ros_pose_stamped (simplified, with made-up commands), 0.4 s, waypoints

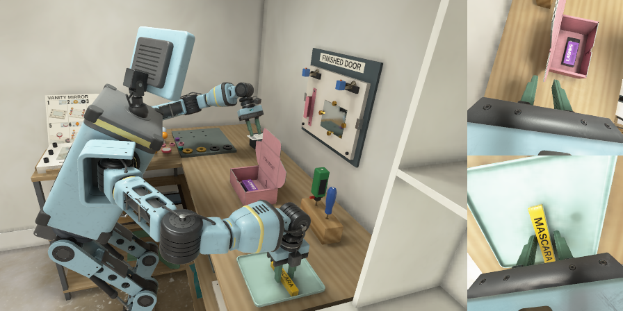R 549 -480 840, -1 0 -100, 98 19 -1, 35. L 630 187 1040, 19 -46 -87, -98 -14 -15, 29. Base. Camera 236 -1100 1549, 20 88 -43, 98 -20 4
right_pose: {position: {x: 0.5489, y: -0.4804, z: 0.8403}, orientation: {x: -0.638, y: -0.770, z: 0.005, w: 0.003}}
right_gripper: {position: 0.0347}
left_pose: {position: {x: 0.6300, y: 0.1870, z: 1.0399}, orientation: {x: 0.717, y: -0.649, z: 0.233, w: 0.107}}
left_gripper: {position: 0.0292}
base: {forward: 0.0000, left: 0.0000, turn_left: 0.000}

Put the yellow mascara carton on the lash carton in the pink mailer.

right_pose: {position: {x: 0.5487, y: -0.4805, z: 0.8404}, orientation: {x: -0.638, y: -0.770, z: 0.006, w: 0.003}}
right_gripper: {position: 0.0288}
left_pose: {position: {x: 0.6300, y: 0.1869, z: 1.0399}, orientation: {x: 0.717, y: -0.649, z: 0.233, w: 0.107}}
base: {forward: -0.0001, left: 0.0000, turn_left: 0.000}
